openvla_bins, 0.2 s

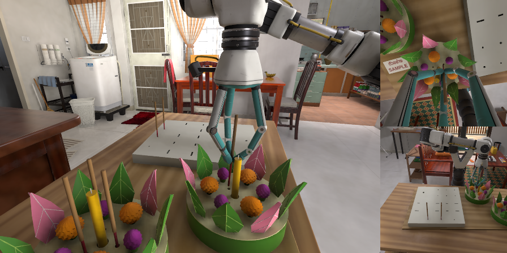R 84 62 390, 1 94 35, 83 -20 52, 1, tips 0 -7 200, 6 4 200, -7 3 200. Camera 1105, 0 -94 -35

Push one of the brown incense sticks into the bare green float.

127 132 130 129 129 124 0 128 128 128 128 128 128 128 128 128
